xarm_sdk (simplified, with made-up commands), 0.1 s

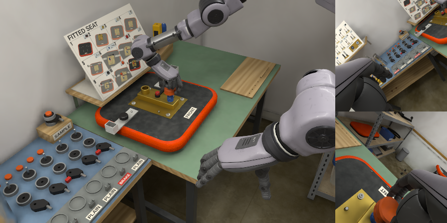R 443 -400 145, 0 1 -100, -84 54 0, 47, tips 15 15 124, 23 77 125, 5 76 125, -11 40 66, -27 38 59. L 475 325 405, 6 7 -100, -74 67 0, 96, tips 15 12 123, 26 -105 124, 5 -106 125, -16 -106 122, -40 -102 103. Base. Camera 677 680 893, -16 -77 -62, -97 22 -3
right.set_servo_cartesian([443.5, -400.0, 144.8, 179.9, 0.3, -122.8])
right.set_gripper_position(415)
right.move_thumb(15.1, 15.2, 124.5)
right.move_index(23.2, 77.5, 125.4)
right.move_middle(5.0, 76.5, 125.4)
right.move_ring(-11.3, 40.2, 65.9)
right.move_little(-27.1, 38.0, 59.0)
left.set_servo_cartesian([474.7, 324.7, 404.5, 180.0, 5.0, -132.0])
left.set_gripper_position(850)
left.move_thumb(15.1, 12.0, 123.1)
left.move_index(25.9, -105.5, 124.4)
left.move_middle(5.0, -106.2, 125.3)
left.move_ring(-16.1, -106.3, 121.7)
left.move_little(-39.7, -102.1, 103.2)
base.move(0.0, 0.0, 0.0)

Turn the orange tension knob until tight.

right.set_servo_cartesian([443.7, -400.1, 144.9, 179.9, 0.3, -122.8])
right.set_gripper_position(261)
right.move_thumb(17.1, 38.2, 119.5)
right.move_index(22.3, 66.5, 123.4)
right.move_middle(5.0, 64.5, 122.4)
right.move_ring(-11.3, 40.2, 63.0)
right.move_little(-27.1, 38.0, 56.1)
left.set_servo_cartesian([474.8, 324.6, 404.6, 180.0, 5.0, -132.0])
left.move_thumb(15.0, 11.9, 123.1)
left.move_index(25.9, -105.4, 124.4)
left.move_little(-39.7, -102.0, 103.2)
base.move(0.3, 0.0, 0.0)
